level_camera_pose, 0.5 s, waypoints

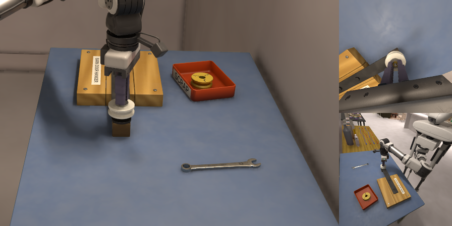R -65 588 1088, 0 100 0, -21 0 -98, 13. Base. Camera 679, 3 50 87, 100 -7 0
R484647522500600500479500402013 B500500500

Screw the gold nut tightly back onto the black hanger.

R484647522500600500477500403024
